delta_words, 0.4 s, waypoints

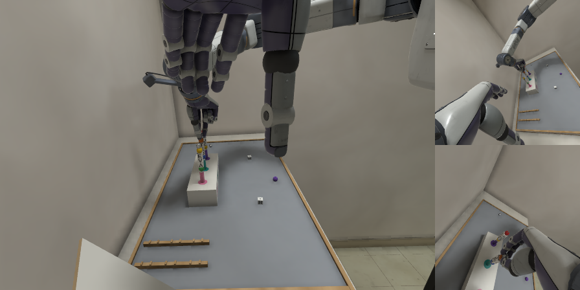R -66 220 610, -1 100 0, 22 0 97, 3, tips 15 38 124, 23 55 126, 6 56 125, -10 43 56, -22 42 51. L 15 45 197, -11 97 23, 39 26 -88, 96, tips 15 12 123, 21 -106 124, 4 -106 125, -13 -107 122, -28 -104 102. Base. Camera 408, -3 39 92, 100 7 0

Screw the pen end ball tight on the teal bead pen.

R right 1 up 1 cw 1 close 3t502515495i498492497m500494497r500499500l501500500 L right 1 up 1 B500500500
